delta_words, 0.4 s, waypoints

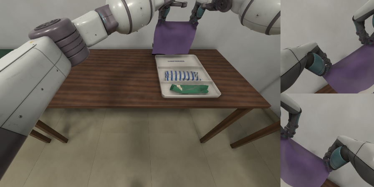R 342 206 819, -6 87 49, -9 -50 86, 0, tips 21 46 153, 31 61 154, 6 59 154. L 142 204 816, 5 87 49, -9 49 -87, 0, tips 23 -48 153, 34 -62 155, 6 -58 153. Base. Head 0 49. Camera 1323, 0 75 66, 100 0 0

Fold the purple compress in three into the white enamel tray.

R right 42 down 4 away 28 tipaway 0t502516494i498488495m500495498 L right 42 down 4 away 27 tipaway 0 open 1t501480492i496516493m500505498 B500500500 E500500
